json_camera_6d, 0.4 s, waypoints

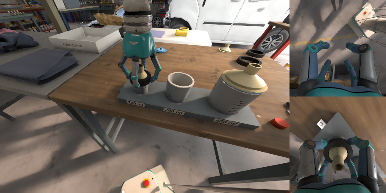R -15 -60 308, 0 70 72, 98 15 -14, 59, tips 0 -37 122, 38 0 122, 0 36 122, -35 0 122. L -453 -5 50, 0 69 72, 93 -26 25, 58, tips 0 35 123, 35 0 123, 0 -36 123, -36 0 123. Base. Head -21 46. Camera 250, 0 -69 -72
{"right": {"position": [-0.015, -0.060, 0.308], "rotation": [0.203, -0.701, 0.683, 0.979, 0.147, -0.140], "gripper": 0.059, "thumb": [0.000, -0.037, 0.122], "index": [0.038, 0.000, 0.122], "middle": [0.000, 0.036, 0.122], "ring": [-0.035, 0.000, 0.122]}, "left": {"position": [-0.453, -0.005, 0.050], "rotation": [-0.358, -0.672, 0.649, 0.934, -0.260, 0.246], "gripper": 0.058, "thumb": [0.000, 0.035, 0.123], "index": [0.035, 0.000, 0.123], "middle": [0.000, -0.036, 0.123], "ring": [-0.036, 0.000, 0.123]}, "base": [0.000, 0.000, 0.000], "head": [-0.367, 0.804]}

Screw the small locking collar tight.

{"right": {"position": [-0.012, -0.055, 0.318], "rotation": [0.888, -0.328, 0.322, 0.459, 0.633, -0.623], "gripper": 0.044, "thumb": [0.000, -0.002, 0.106], "index": [-0.009, 0.000, 0.096], "middle": [0.000, -0.009, 0.095], "ring": [0.009, 0.000, 0.095]}, "left": {"position": [-0.453, -0.006, 0.051], "rotation": [-0.358, -0.669, 0.651, 0.934, -0.259, 0.247], "gripper": 0.058, "thumb": [0.000, 0.035, 0.124], "index": [0.035, 0.000, 0.123], "middle": [0.000, -0.035, 0.123], "ring": [-0.036, 0.000, 0.124]}, "base": [0.000, 0.000, 0.000], "head": [-0.367, 0.803]}
